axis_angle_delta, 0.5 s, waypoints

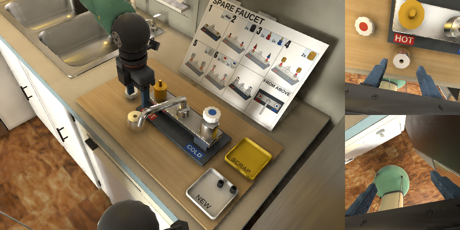R 467 -276 981, 0 0 -100, 0 -100 0, 110. L 658 96 1044, 0 0 -100, 17 -99 0, 60. Base. Camera 451 -398 1575, 37 54 -75, 85 -53 3

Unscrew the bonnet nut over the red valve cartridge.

right position: 0.1 0.0 0.0; rotation: -0.58 0.81 0.04 0.1
left position: 8.2 2.0 0.9; rotation: 0.00 0.01 -1.00 41.2
base: 0.0 0.0 0.0
